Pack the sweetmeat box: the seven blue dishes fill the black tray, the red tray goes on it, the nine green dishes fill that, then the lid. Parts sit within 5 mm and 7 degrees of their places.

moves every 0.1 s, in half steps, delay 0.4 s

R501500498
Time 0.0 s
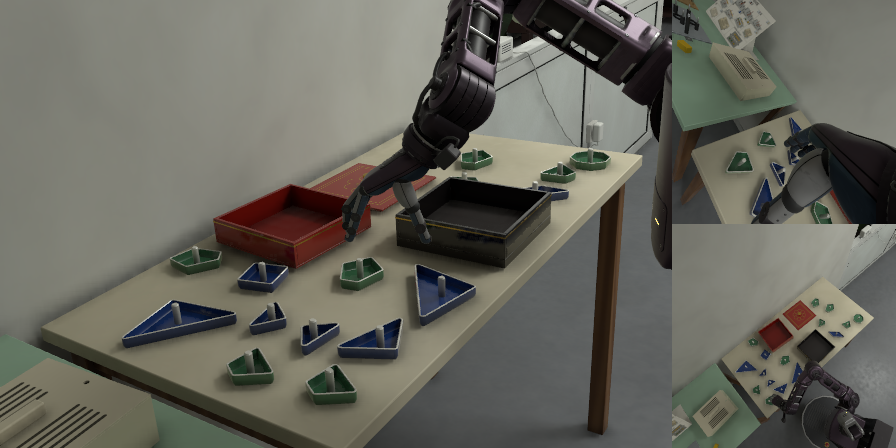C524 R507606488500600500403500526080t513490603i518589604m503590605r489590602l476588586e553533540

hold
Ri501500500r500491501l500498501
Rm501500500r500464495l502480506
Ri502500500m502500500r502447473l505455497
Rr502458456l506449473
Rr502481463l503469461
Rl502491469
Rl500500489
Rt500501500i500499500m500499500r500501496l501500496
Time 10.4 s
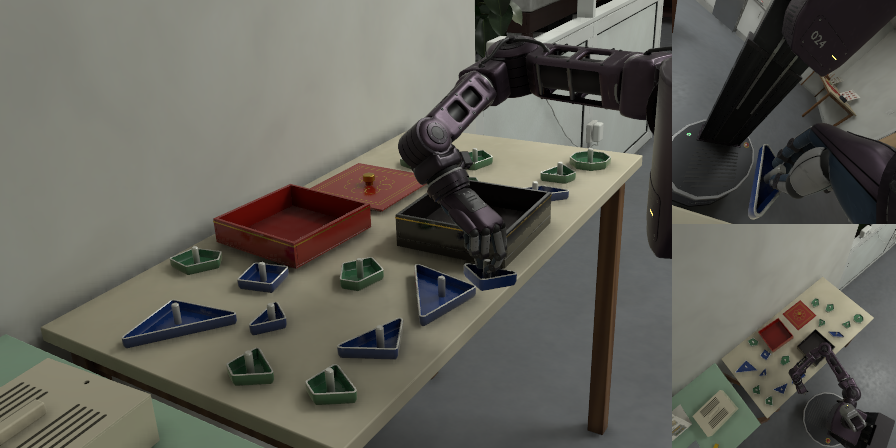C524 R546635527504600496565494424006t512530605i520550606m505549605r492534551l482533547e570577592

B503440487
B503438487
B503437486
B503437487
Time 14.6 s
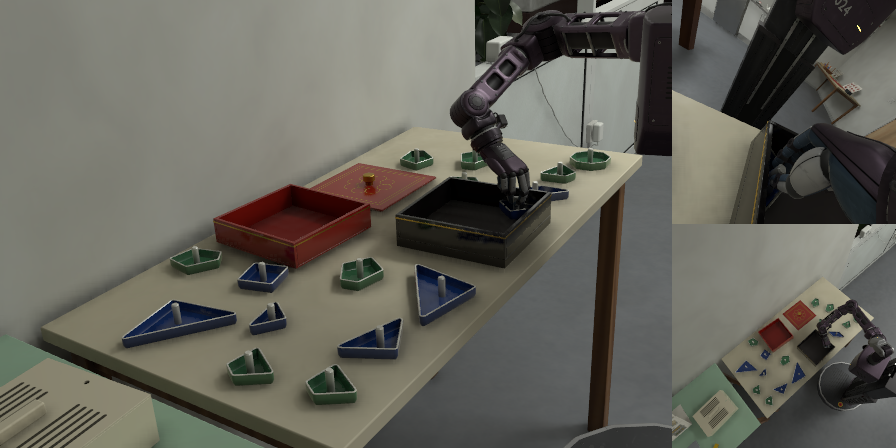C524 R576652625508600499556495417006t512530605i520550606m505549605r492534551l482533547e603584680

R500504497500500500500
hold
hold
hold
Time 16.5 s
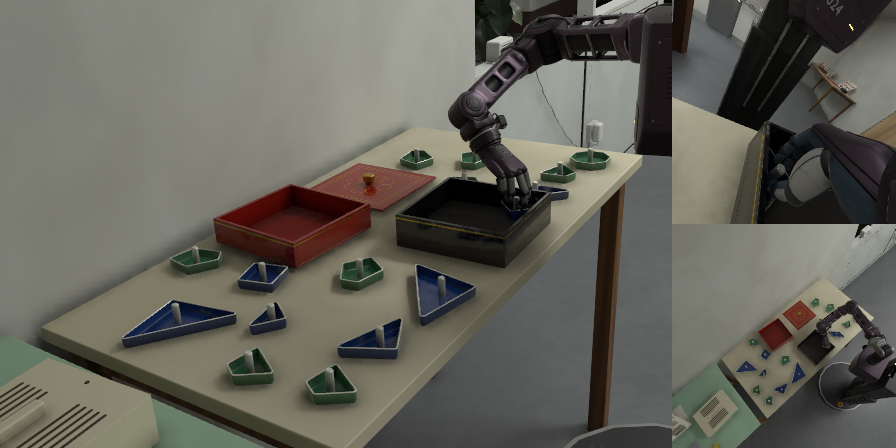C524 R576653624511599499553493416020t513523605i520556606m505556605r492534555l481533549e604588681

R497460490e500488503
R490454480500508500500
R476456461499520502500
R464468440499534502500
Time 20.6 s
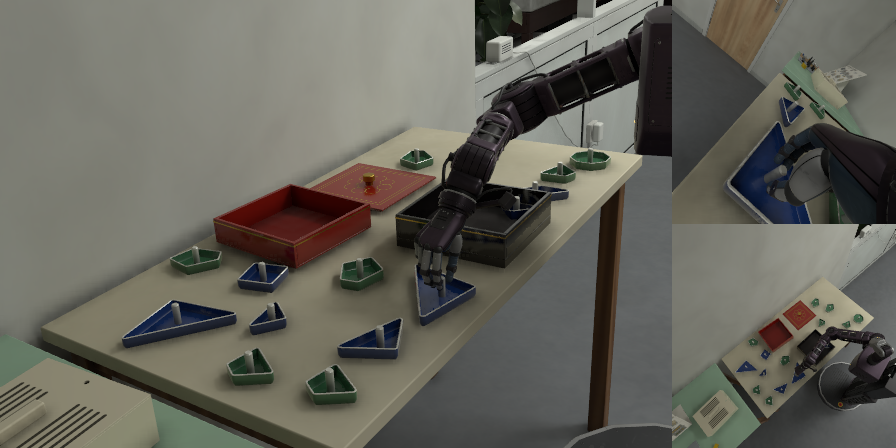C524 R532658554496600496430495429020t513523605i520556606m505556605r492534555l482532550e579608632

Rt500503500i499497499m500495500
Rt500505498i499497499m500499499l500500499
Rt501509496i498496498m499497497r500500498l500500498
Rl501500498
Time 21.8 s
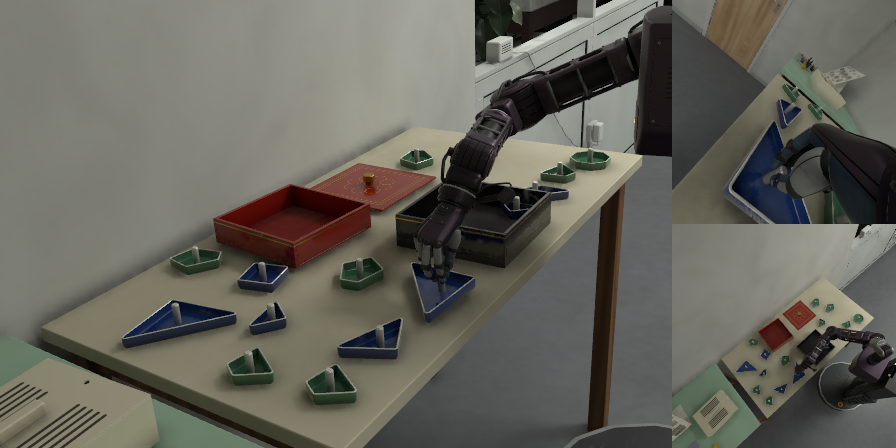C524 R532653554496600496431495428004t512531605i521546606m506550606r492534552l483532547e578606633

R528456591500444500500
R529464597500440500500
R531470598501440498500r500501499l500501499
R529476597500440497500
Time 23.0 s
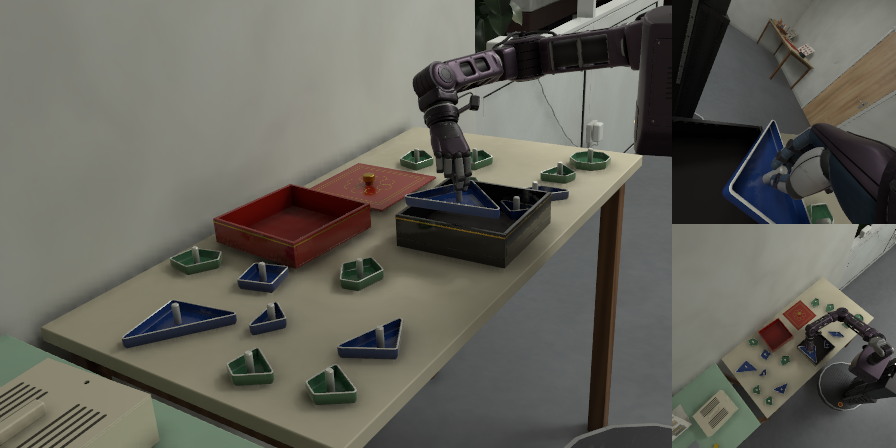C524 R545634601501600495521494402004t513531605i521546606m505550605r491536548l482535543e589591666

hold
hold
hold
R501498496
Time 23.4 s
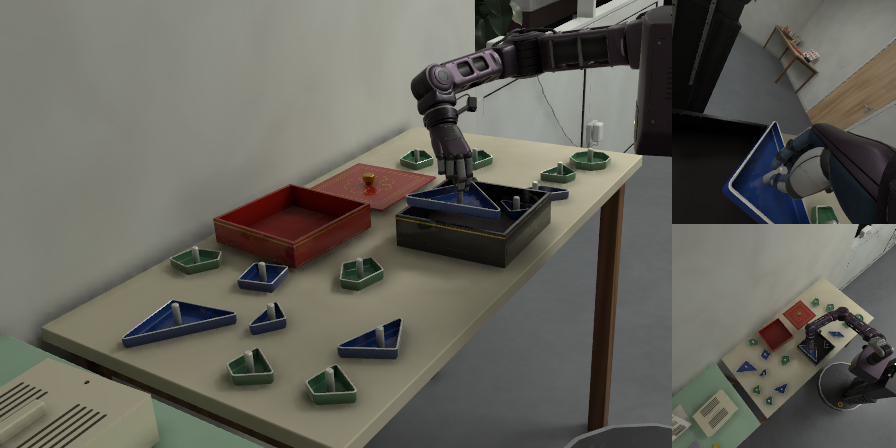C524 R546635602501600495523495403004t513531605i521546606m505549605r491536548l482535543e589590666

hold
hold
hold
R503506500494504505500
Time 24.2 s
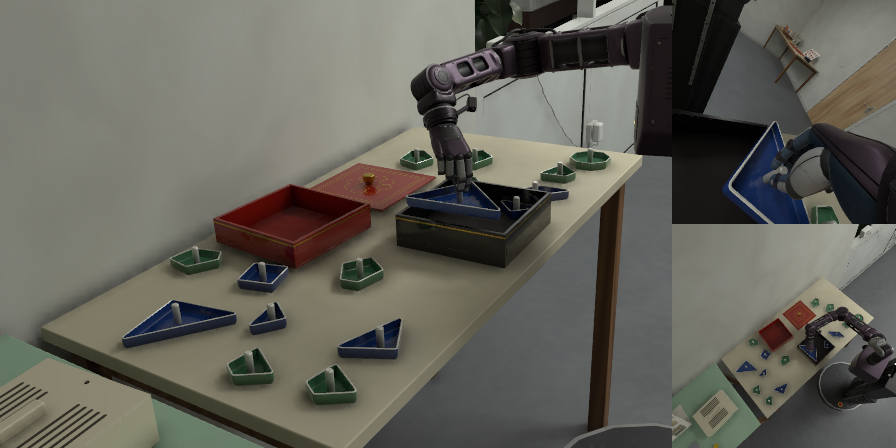C524 R546635602500600493522493403004t513531604i521546606m505549605r491536548l482535543e590591667

R501538496
R501532498
R501528498
R502524497
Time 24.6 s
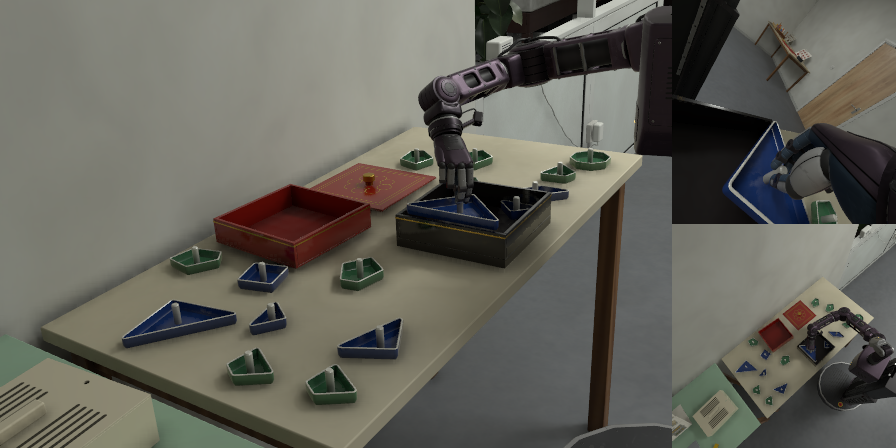C524 R546643602496599488519489402004t513531605i521546606m505549605r491536548l482535543e593597669

R502522497
R500516497e498502496
R500512497
R501508498500500500500
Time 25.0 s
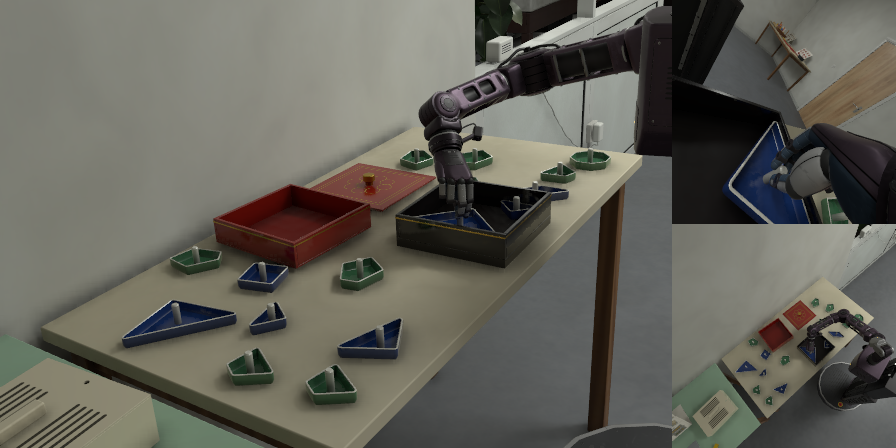C524 R546649602496599488519489402004t513531605i521546606m505549605r491536548l482535543e594601667

hold
R501500498
hold
hold
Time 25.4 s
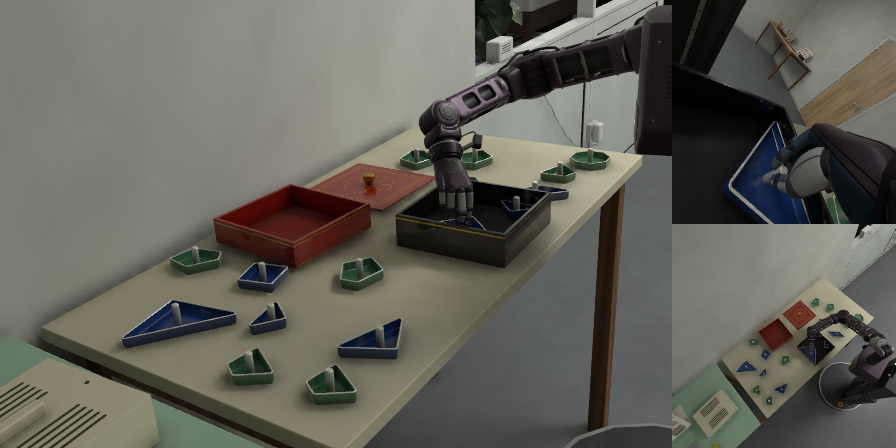C524 R546653602496599488519489402004t513531605i521546606m505549605r491536548l482535543e594601667

Rt501505499i499497499m500497499
Rt500501500i500500501m500499500
Rt500498500i500502500m500502500
Rt500496500i500504500m500504500
Rt500493500i501509499m500507500r500500501l500500501
Ri499510499m500506500r500499504l500498502
Rt500497500i499505500m500501500r500499503l501497503
Ri499501500r501498503l501499504
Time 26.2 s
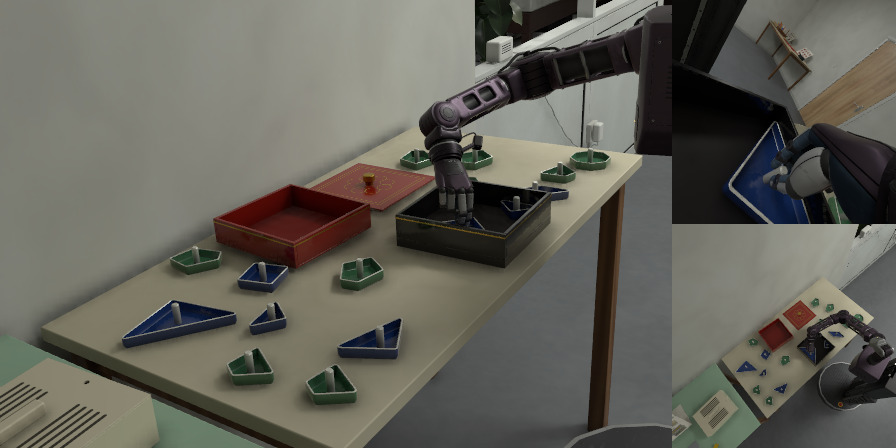C524 R546653602496599488519489402008t513529605i521548606m505552605r491536548l482535543e594602667

R502494497r500498503
R502484497r500499503l500500502
R503470500i500499500
R505456503500502500500l500500501
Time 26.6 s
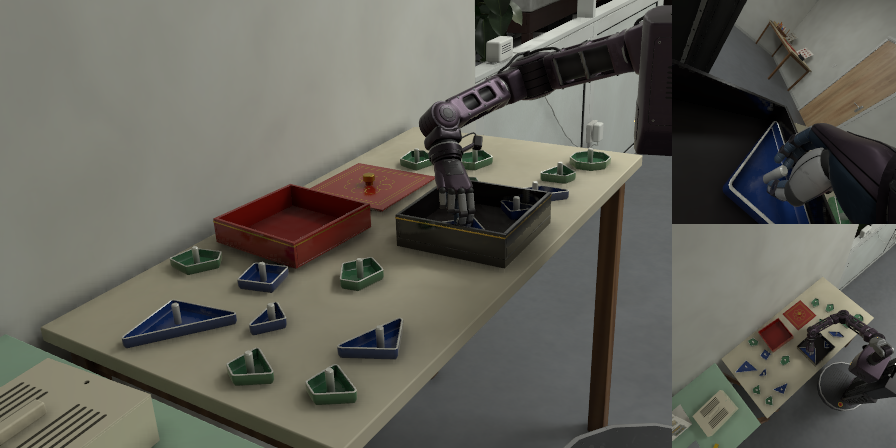C524 R546653602496599488519489402020t512524605i520556606m505556606r492534551l482533547e594602667

R517452517501510498500r500500501l500500501
R534458534501522498500
R554472556501534498500r500501501e574470572
R570490574502546497500
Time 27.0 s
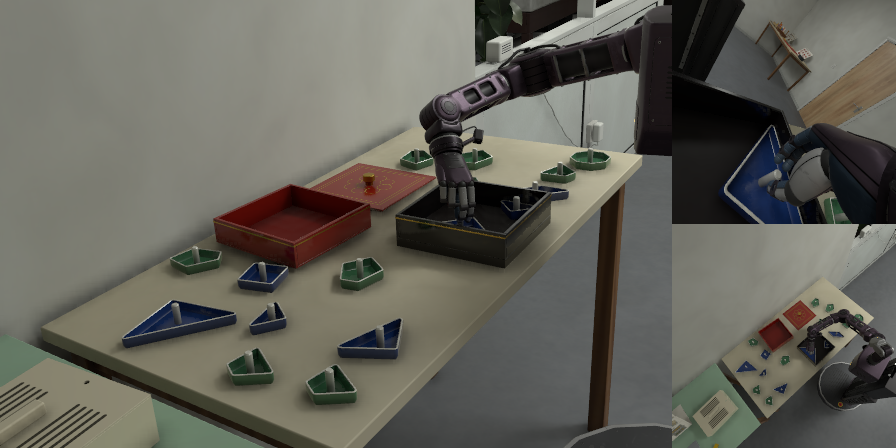C524 R546647603496599488518489402019t512523605i520555606m505555606r492533554l482533549e594599669

R582502588502552497500
R587508592502554497500
R587508592502554494500
R585508590502554494500
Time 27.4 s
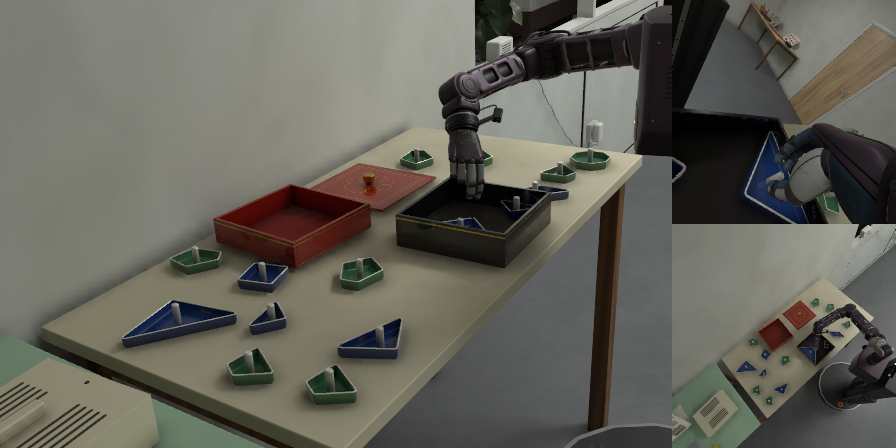C524 R556641615494599491494491401019t512523605i520555606m505555606r492534555l482533550e609593683

R584512589501554496500
R582516588501554496500
R574520579501550496500
R560524565501540496500
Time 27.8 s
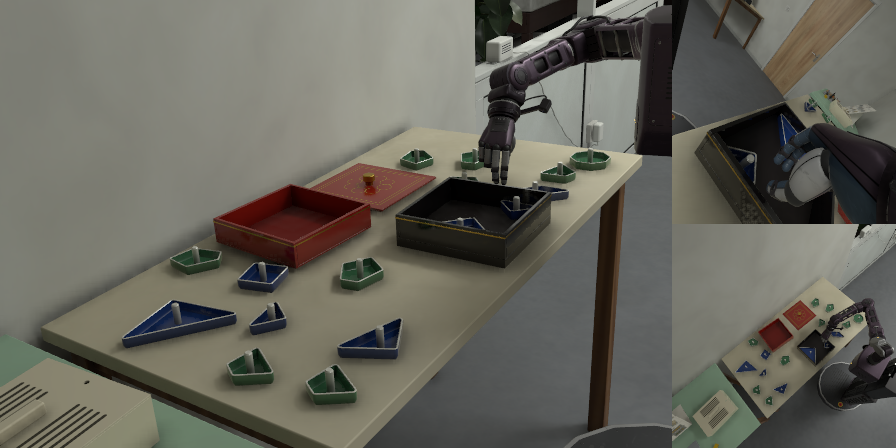C524 R575643635494600495455493411019t512523605i520555606m505555606r492534555l482533550e640589694

R539524542501526496500
R519522521
R506516509501504498500
R500508503
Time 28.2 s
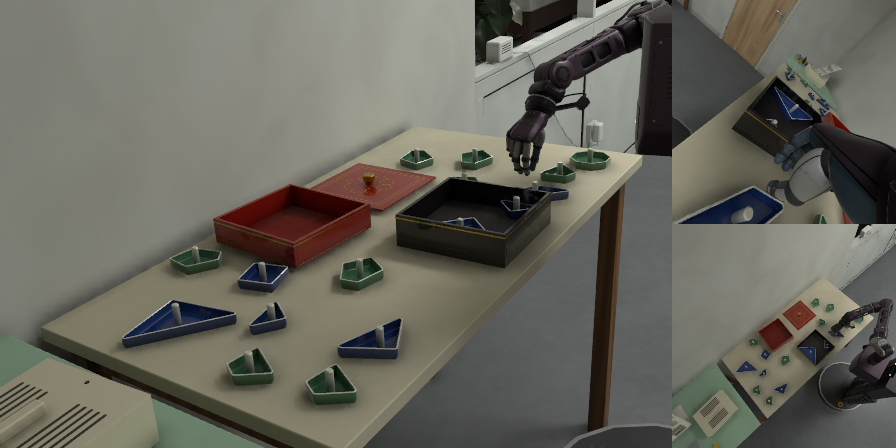C524 R591647652495600496426494433019t512523605i520555606m505555606r492534555l482533550e667583693

hold
hold
hold
R500500497
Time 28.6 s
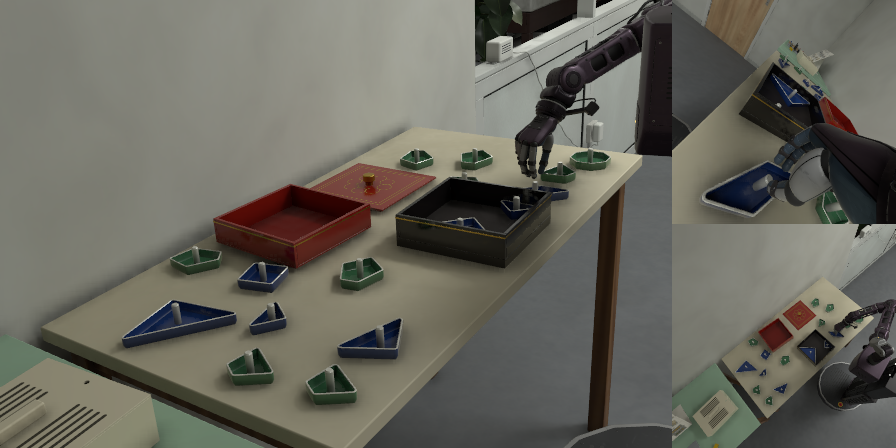C524 R593650656496600497422495437019t512523605i520555606m505555606r492534555l482533550e670582692

hold
R498500496
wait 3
R498512499
R498524499500498500500
R498530499
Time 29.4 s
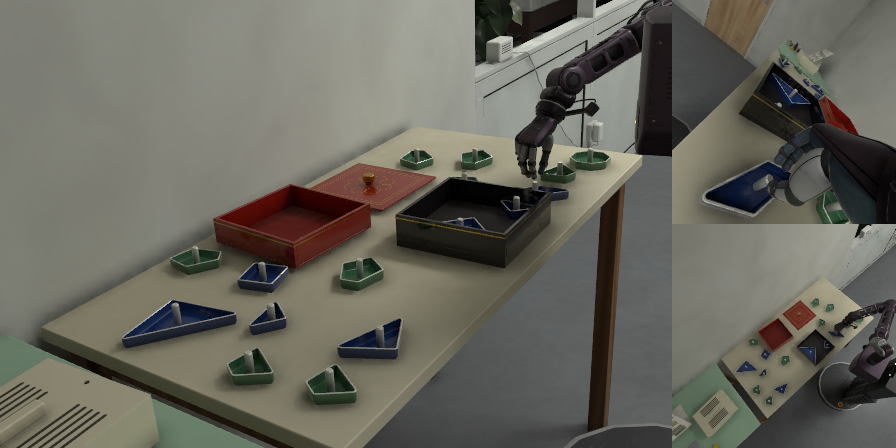C524 R593650655496600497422495437019t512523605i520555606m505555606r492534555l482533550e669583692

R500528500
R501520498
R500512497
hold
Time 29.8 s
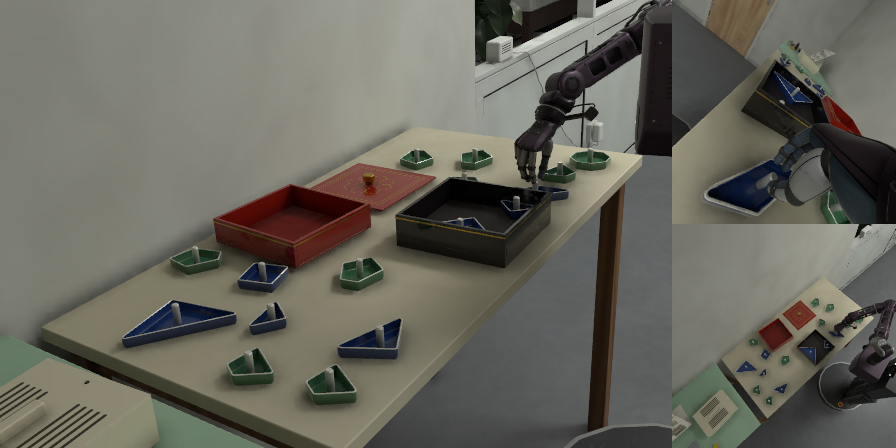C524 R593654656496600497423495436019t512523605i520555606m505555606r492534555l482533550e668584693

hold
hold
hold
Rt500506500i500494500m500494500
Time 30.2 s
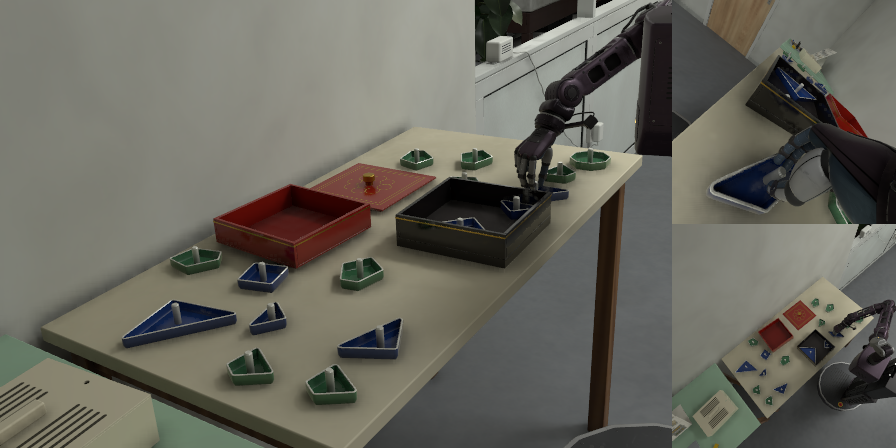C524 R593658656496600497423495436019t512523605i520555606m505555606r492534555l482533550e667585693

hold
Rt500506500i500494500m500494500
Rt500506500i500494500m500494500
Rt500500499i500494500m500494500
Rt500503499m500498499
Rt501509497i499497498m500497497r500500499
Rm500498498r500500497l501500498
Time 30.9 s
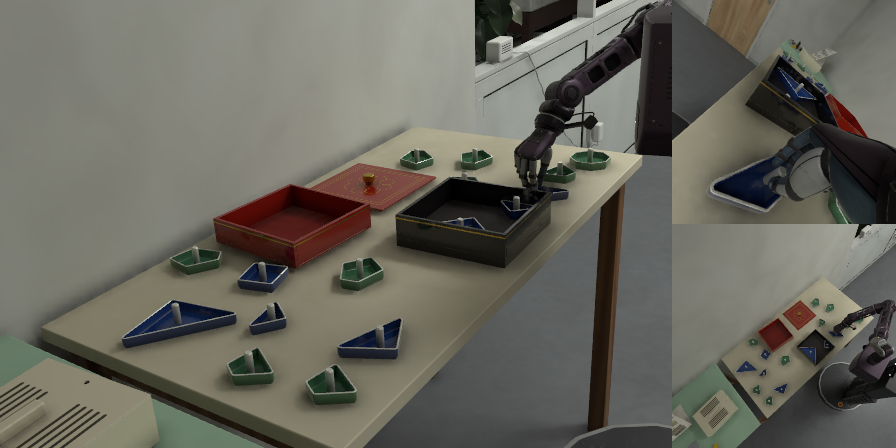C524 R593657656496600497423495436007t513529605i520549606m505549606r492534555l482533550e667585693

Rt501508498i499499499
R500490497
R498476496i499497499r500501498l500501498
R492460494
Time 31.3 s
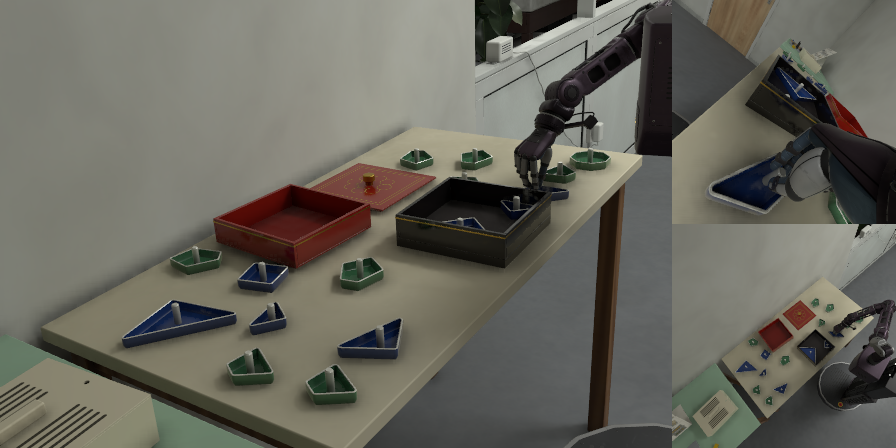C524 R593657656496600497423495436005t513529605i521546606m505547605r492534555l482533549e667585693

R484446488500496500500
R466434478500488500500
R447434467500478500500e445498512
R427444455500470500500t500507498
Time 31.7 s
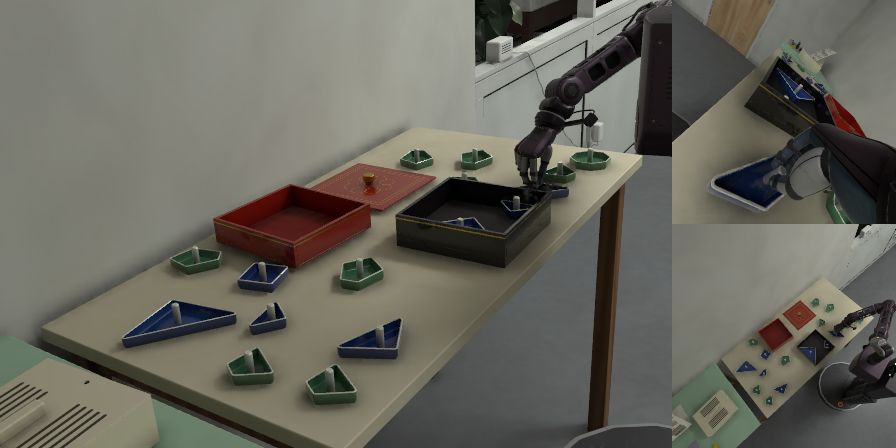C524 R593654655496600497423495436005t513530605i520547606m505548606r492534552l482534547e668584693

R409456445500464500500r500500499
R400470441500460500500
R395480437500460500500
R396486436500460500500
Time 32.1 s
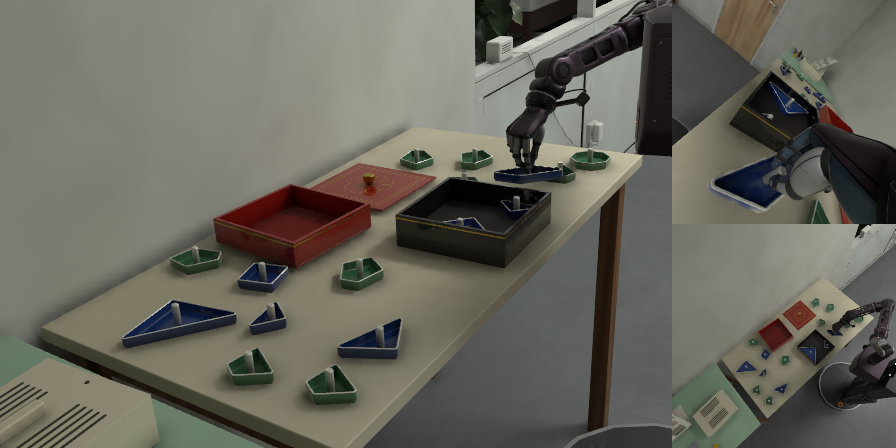C524 R585641650496600497431495428005t513530605i520547606m505548606r492535551l482534546e657584695

R396486436499460502500
R399490438500460503500e367506442
R404492439500460503500e377502432
R418498446502466501500
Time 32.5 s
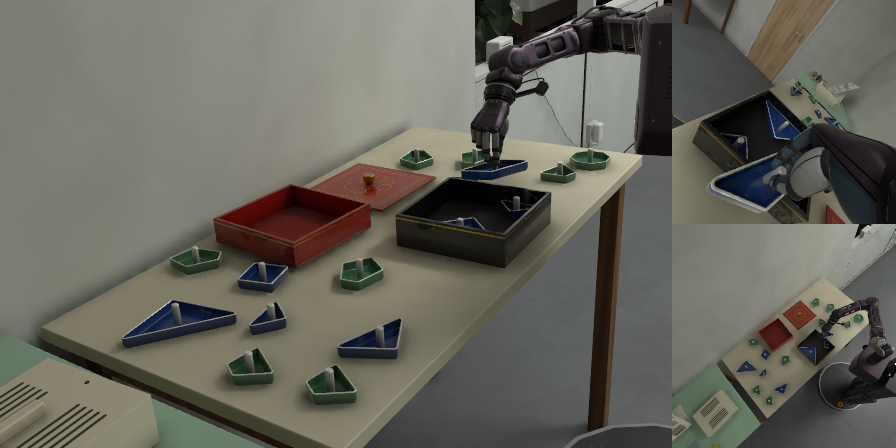C524 R563635638498600495455495411005t513530605i520547606m505548606r492535550l482534546e626587691

R437506457502474501500
R461512475500484503500
R482512487
R493506495
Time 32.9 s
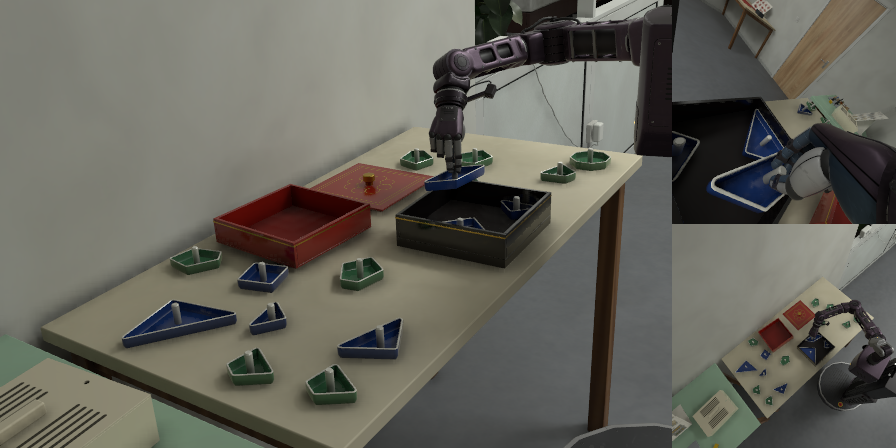C524 R542634625500600494483494402005t513530605i520547606m505548606r492535550l482534546e600589677

hold
hold
hold
hold
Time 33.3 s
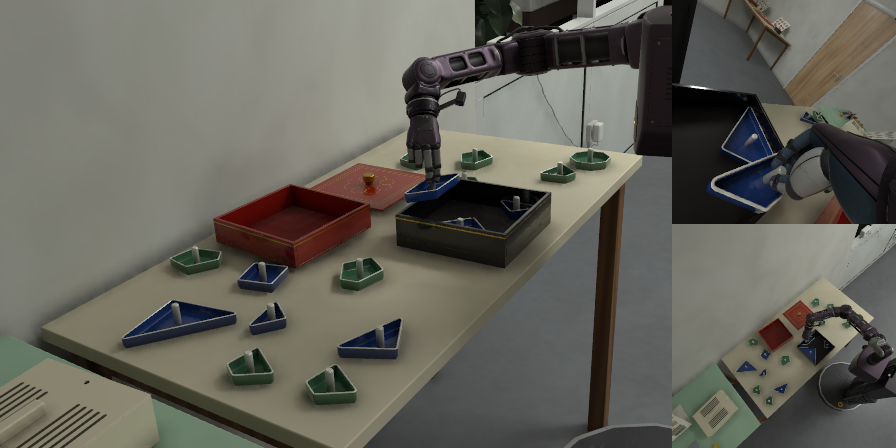C524 R535636620500600494493494400005t513530605i520547606m505548606r492535550l482534546e594591671

hold
R504498498
hold
R501498498
R501498498501500498500
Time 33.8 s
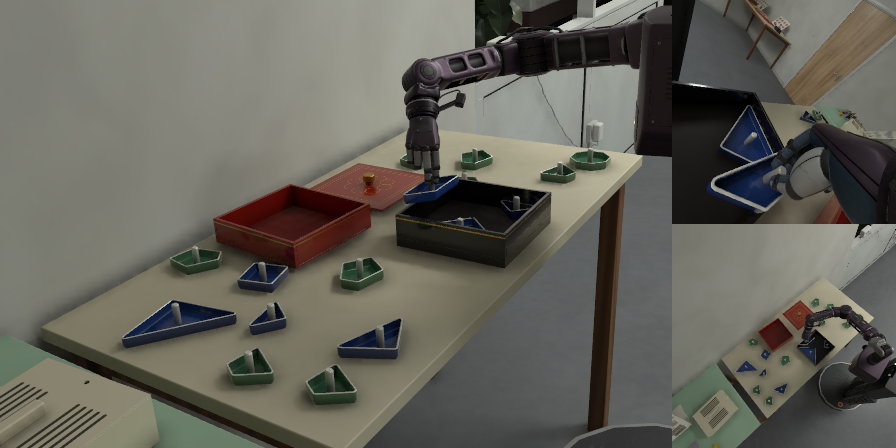C524 R534636620499600495493495400005t513530605i520547606m505548606r492535550l482534546e594591671

hold
R501498498500500500500
R501502498498496506500
R504506498497494510500
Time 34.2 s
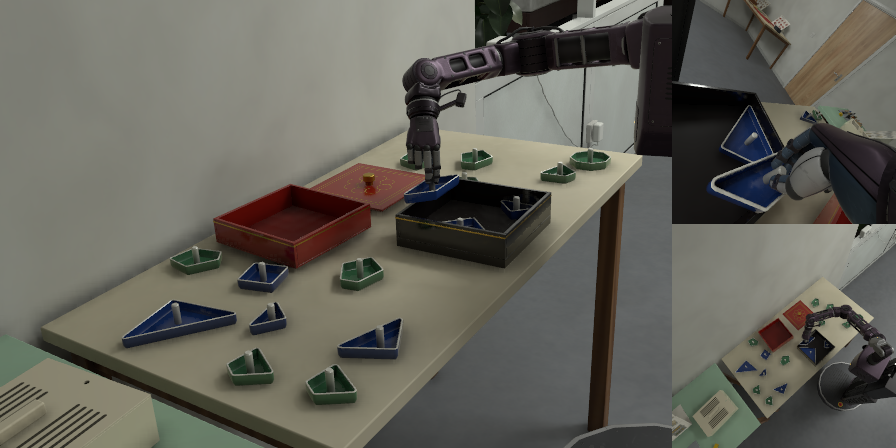C524 R535636621500600495493495400005t513530605i520547606m505548606r492535550l482534546e594591672

R504518498500496507500
R502532497500498503500
R501540496
R500538497
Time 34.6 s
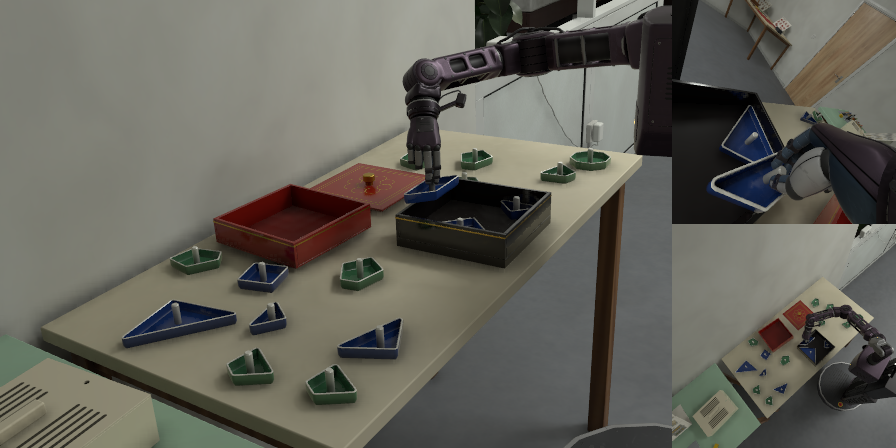C524 R535637621496600494495494400005t513530605i520547606m505548606r492535550l482534546e595591672

R501534498
R501528498
R502524497e500506497
R501520498
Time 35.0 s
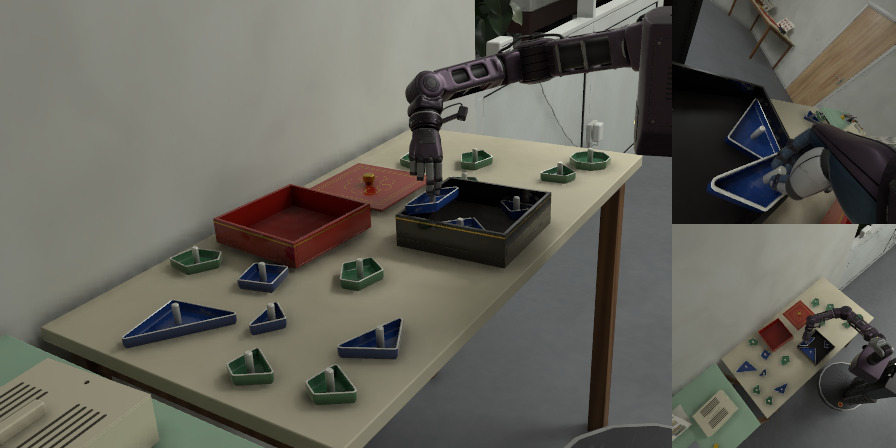C524 R535645621495600494496494400005t513530605i520547606m505548606r492535550l482534546e596596671

R501516498
R501514498
hold
R502504497
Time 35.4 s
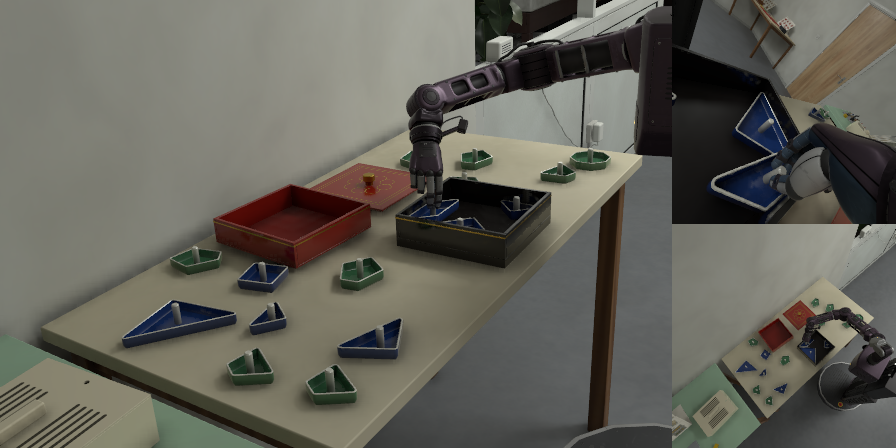C524 R535650621495600494496494400005t513530605i520547606m505548606r492535550l482534546e596598671

hold
hold
hold
Rt500503499i500498499m500498499
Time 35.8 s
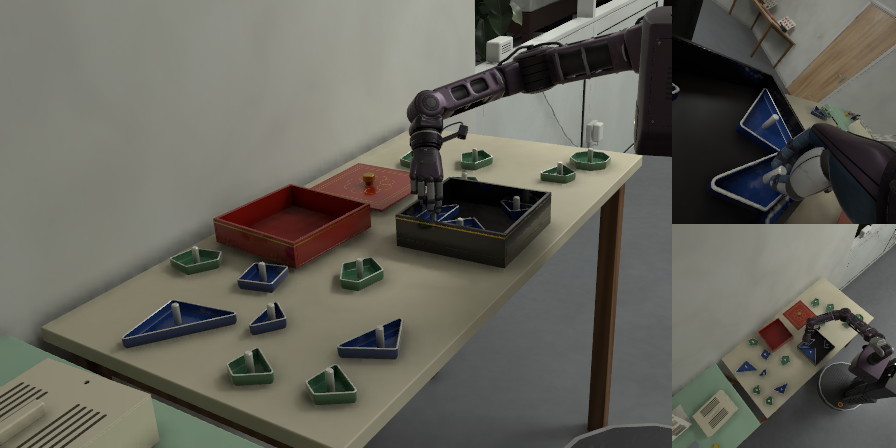C524 R535652621495600494496494400005t513530605i520547606m505548606r492535550l482534546e596599670

Rt500499500i500499500m500499500
Rt500498500i500502500m500502500
Rt500496500i500504500m500505500
Rt500493500i500509500m500508500r500500501l500500501
Rt500496500i499507500m500506500r500499502l500499502
Ri499504500r500499504
Rl500499502
R500492497m500499500
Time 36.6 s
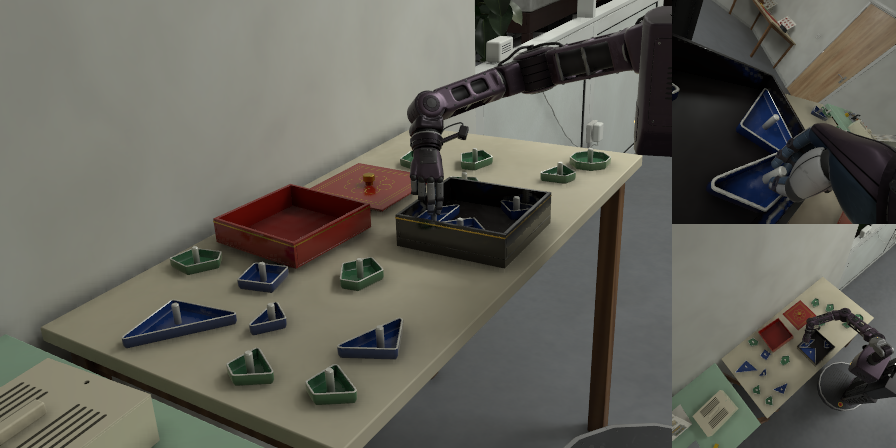C524 R535653621495600494496494400011t512526605i521550606m505551606r492535550l482534546e596599670

R500480497r500500501l500500501
R501464498r500500501l501500501
R501446498i500499500
R501444498
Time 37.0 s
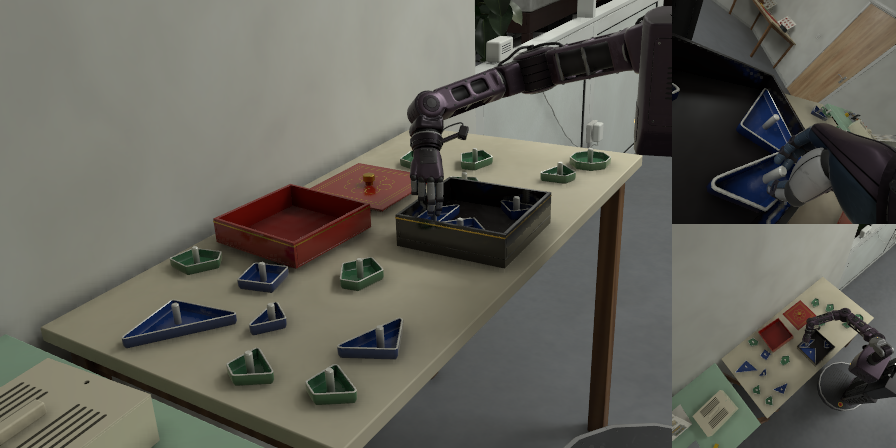C524 R535652621495600494496494400020t512523605i520556606m505556606r492534554l482533548e596599670

R502454497
R500470497
R500488497
hold
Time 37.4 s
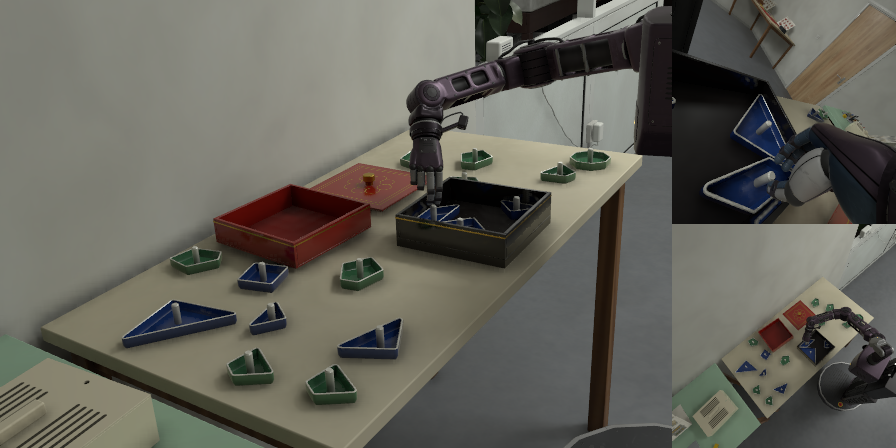C524 R535644621495600494496494400019t512523605i520555606m505555606r492534555l482533550e596595672

hold
B501502500
B503508500
B506516500
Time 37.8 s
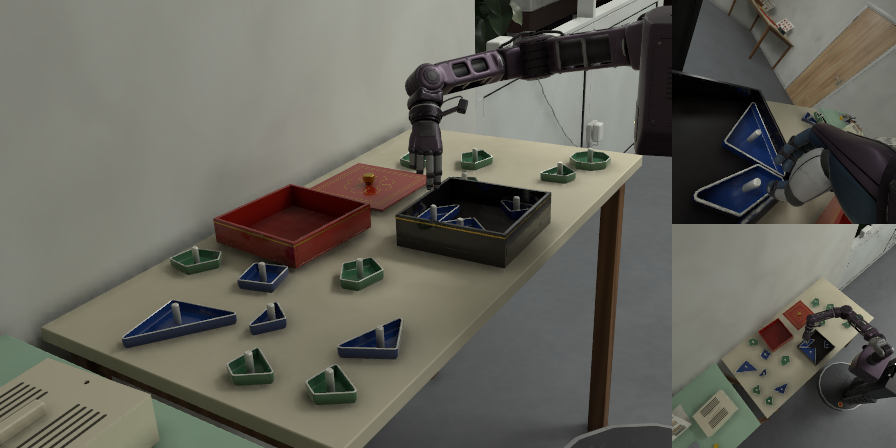C524 R535639621495600494496494400019t512523605i520555606m505555606r492534555l483533550e596593672

B510524500
B514532500
B517540500
B519546500
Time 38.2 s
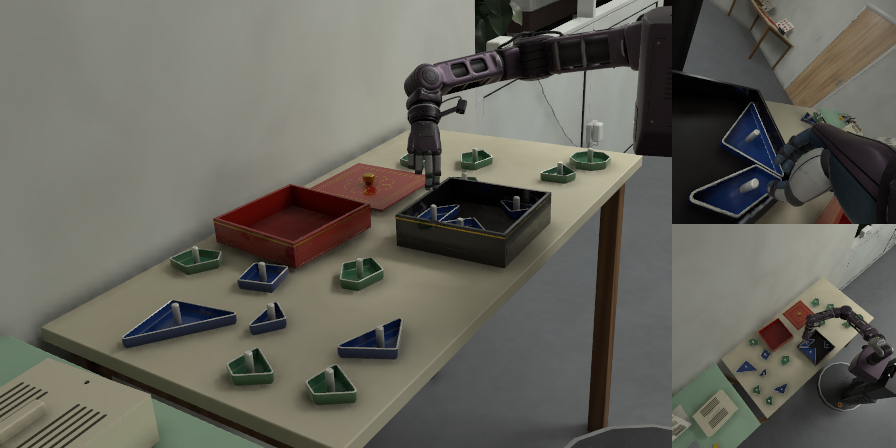C524 R533639619495600494496493400019t512523605i520555606m505555606r492534555l483533550e593593670

B521552500
B523557500
B524560500
B526562500
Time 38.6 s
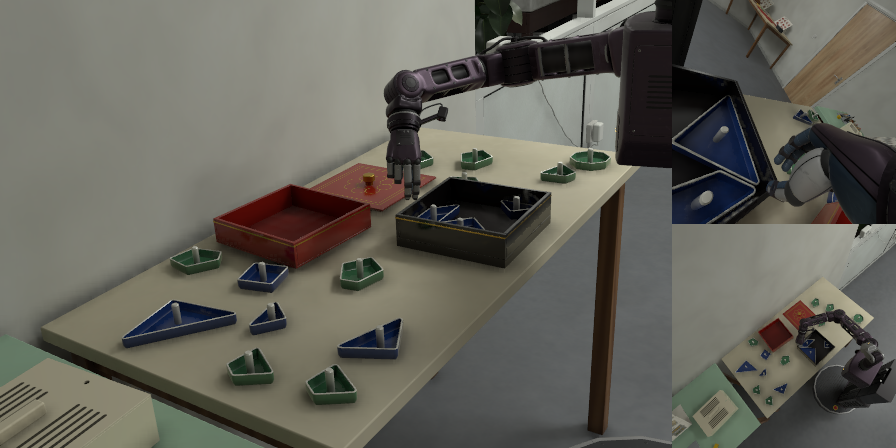C524 R519639606495600494496494400019t512523605i520555606m505555606r492534555l483533550e580593657

B527564500
B527565500
B525564500
B525563500
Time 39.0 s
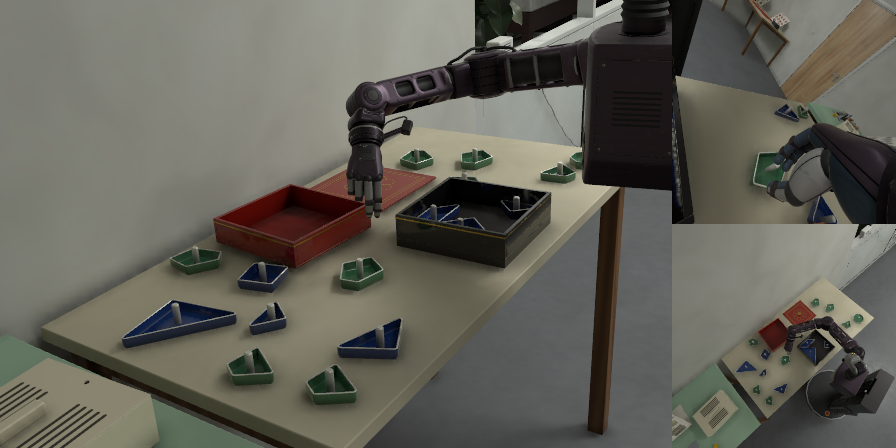C524 R499639586495600494496494400019t512523605i520555606m505555606r492534555l483533550e560593638

B524559500
B523554500
B521549500
B518544500
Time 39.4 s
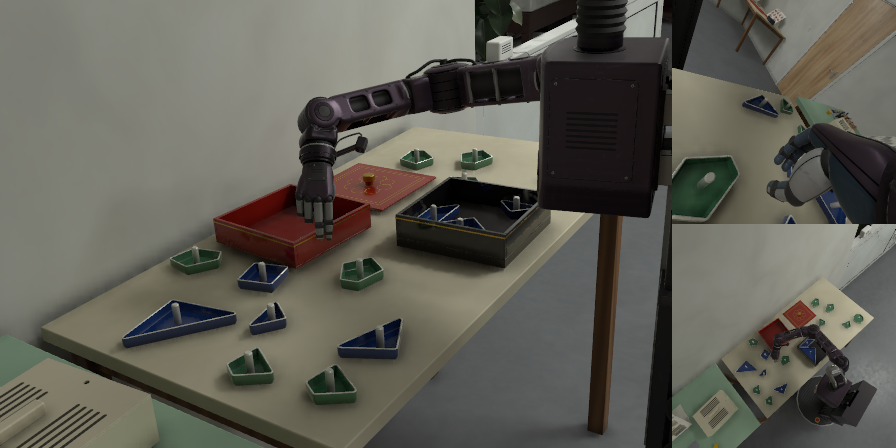C524 R478639565495600494496494400019t512523605i520555606m505555606r492534555l483533550e539593617

B515536500
B512529500
B509521500
B505513500
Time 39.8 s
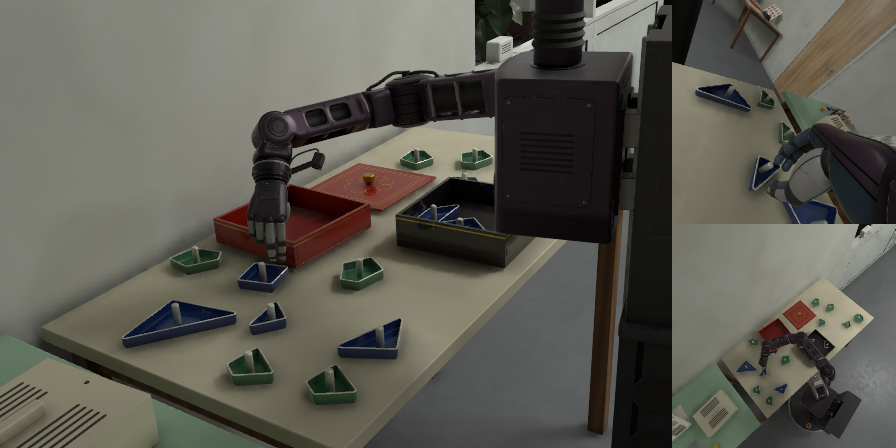C524 R460639549495600494496494400019t512523605i520555606m505555606r492534555l483533550e522593601

hold
hold
R504498501
hold
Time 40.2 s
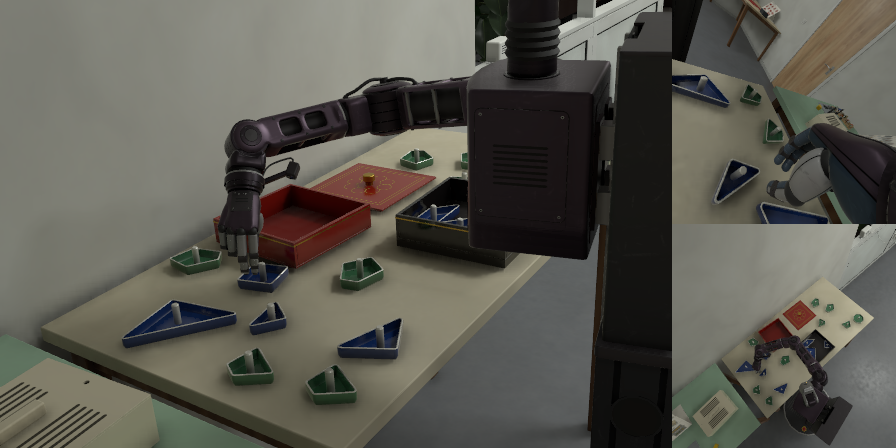C524 R453639541495600494496494400019t512523605i520555606m505555606r492534555l483533550e514593593

hold
hold
hold
R505500496
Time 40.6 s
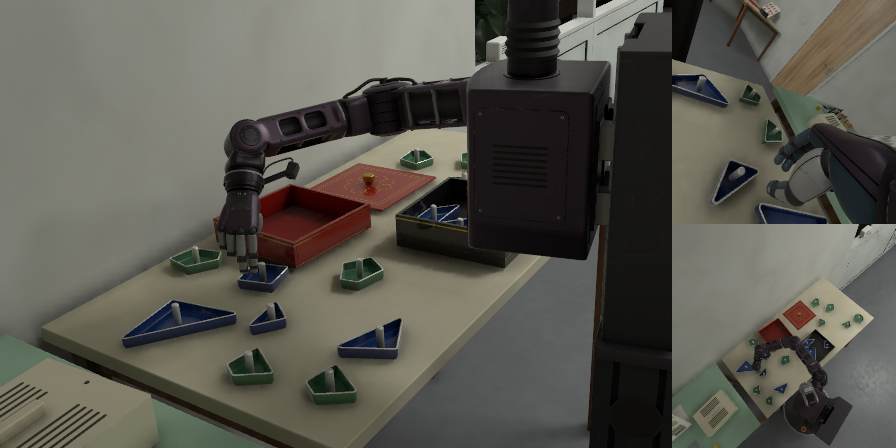C524 R453639542495600494496494400019t512523605i520555606m505555606r492534555l483533550e514593593

R517502490500494500500
R534504480501484498500
R563508466501468498500
R590512453501452498500e507498507
